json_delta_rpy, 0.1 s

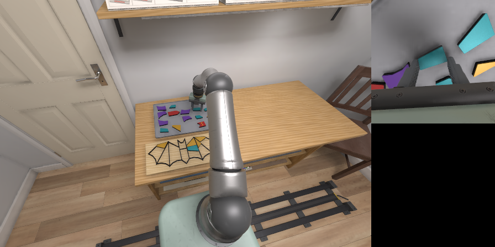R 686 -115 28, 0 0 -100, -49 -87 0, 52. Base. Head -14 50. Camera 8 132 726, 62 -15 -77, -23 -97 0

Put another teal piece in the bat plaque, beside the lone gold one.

{"arm": {"position": {"x": -7.1, "y": 7.9, "z": 7.4}, "rotation": {"roll": 0.0, "pitch": 0.0, "yaw": -0.5}, "grip": 0.38}}
